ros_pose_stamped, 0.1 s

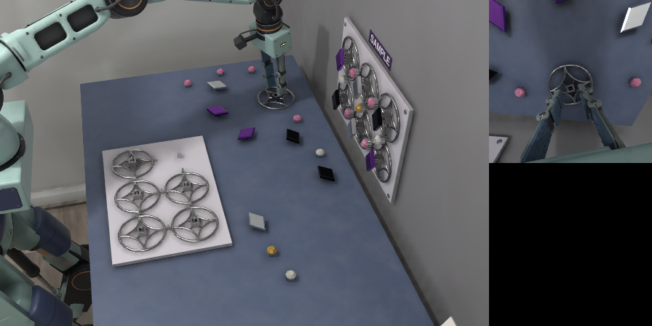R 703 285 51, 12 6 -99, -42 91 0, 33. Base. Camera 339 -1037 1010, 15 73 -67, 98 -22 -1
pose: {position: {x: 0.7032, y: 0.2845, z: 0.0507}, orientation: {x: -0.217, y: 0.974, z: 0.015, w: 0.065}}
gripper: {position: 0.0328}
base: {forward: 0.0000, left: 0.0000, turn_left: 0.000}

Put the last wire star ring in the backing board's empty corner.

pose: {position: {x: 0.7031, y: 0.2845, z: 0.0472}, orientation: {x: -0.217, y: 0.974, z: 0.015, w: 0.066}}
base: {forward: -0.0002, left: -0.0002, turn_left: 0.000}
